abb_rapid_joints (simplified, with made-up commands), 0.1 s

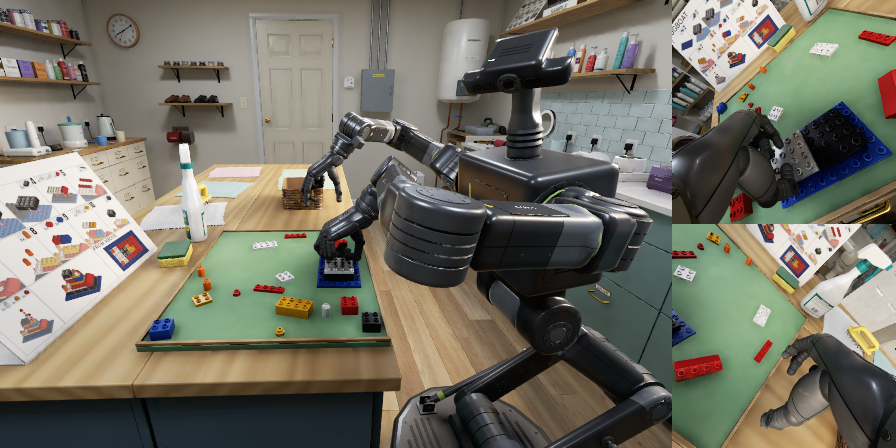R joints 140 72 -113 125 -96 73 -132, 445 -286 116, -4 -1 -100, 99 10 -4, 69, tips 15 -1 125, 21 96 126, 5 71 119, -10 40 66, -21 39 60. L joints 108 20 -90 122 62 -92 96, 430 -12 50, 1 0 -100, -99 10 -1, 12, tips 17 -27 106, 17 -66 107, 6 -43 74, -10 -40 66, -22 -39 59. Torso joints 189. Base. Camera 513 646 392, -11 -93 -35, -99 11 1
T_ROB_R: MoveAbsJ [140.3,72.3,-113.0,124.7,-95.8,72.9,-132.4], v10, fine, tool0;
T_ROB_R: g_MoveTo 69.3;
T_ROB_R: Set_thumb [15.2,-1.0,125.1];
T_ROB_R: Set_index [21.4,95.7,126.2];
T_ROB_R: Set_middle [5.3,70.8,118.9];
T_ROB_R: Set_ring [-10.0,40.3,66.0];
T_ROB_R: Set_little [-21.2,38.9,59.7];
T_ROB_L: MoveAbsJ [108.0,20.0,-90.0,121.5,61.5,-91.7,95.6], v10, fine, tool0;
T_ROB_L: g_MoveTo 12.0;
T_ROB_L: Set_thumb [17.0,-27.5,106.2];
T_ROB_L: Set_index [17.4,-65.8,107.5];
T_ROB_L: Set_middle [6.3,-43.1,74.2];
T_ROB_L: Set_ring [-9.7,-40.4,65.9];
T_ROB_L: Set_little [-21.5,-39.5,59.4];
Set_torso [189.0];
Set_base [0.0,0.0,0.0];

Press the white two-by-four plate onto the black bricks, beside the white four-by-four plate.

T_ROB_R: g_MoveTo 68.9;
T_ROB_R: Set_thumb [15.2,-12.1,123.0];
T_ROB_R: Set_index [15.9,104.7,124.1];
T_ROB_R: Set_middle [6.1,43.1,79.7];
T_ROB_R: Set_ring [-10.0,40.3,65.0];
T_ROB_R: Set_little [-21.0,39.3,59.6];
T_ROB_L: MoveAbsJ [108.0,20.1,-90.1,121.6,61.5,-91.6,95.6], v10, fine, tool0;
T_ROB_L: g_MoveTo 11.8;
T_ROB_L: Set_thumb [17.3,-27.4,105.8];
T_ROB_L: Set_index [17.3,-65.7,107.4];
T_ROB_L: Set_middle [6.3,-43.2,74.4];
T_ROB_L: Set_ring [-9.8,-39.8,65.7];
T_ROB_L: Set_little [-21.3,-39.5,59.4];
Set_base [0.1,-0.1,0.0];
